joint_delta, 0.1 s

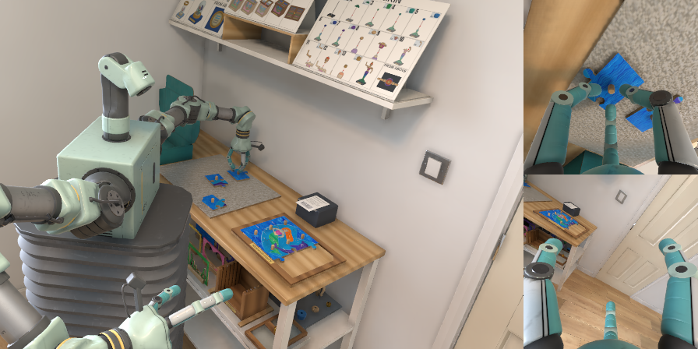R joints 29 129 -73 117 15 72 114, 303 -435 1145, 69 70 -19, 71 -70 2, 142, tips 0 -82 147, 71 41 147, -71 41 147. L joints 57 84 -70 55 -113 93 -129, 320 743 871, 0 0 -100, 33 -95 0, 32, tips 0 24 147, 21 -12 147, -20 -12 147. Torso joints 368. Base. Camera 350 -993 1710, 4 90 -44, 99 2 12

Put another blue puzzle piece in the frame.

L500501500505499500505501t500500500i500500500m500500500
